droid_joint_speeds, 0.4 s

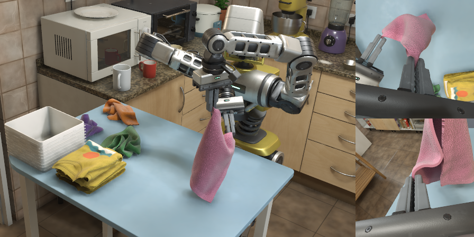R joints 118 7 -96 126 47 -63 -74, 346 148 201, 62 61 -50, 63 -76 -15, 3. L joints 144 16 -128 68 -34 101 103, 446 125 318, -8 0 -100, 91 -41 -7, 4. Torso joints 394. Base. Camera 1507 774 906, -72 -52 -46, -61 79 6

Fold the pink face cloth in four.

[0.14, -0.11, 0.16, -0.22, 0.62, -0.12, -0.12, 0.95, -0.09, -0.04, -0.07, -0.12, 0.02, 0.00, 0.51, 1.00, 0.001, 0.000, 0.000, 0.000]
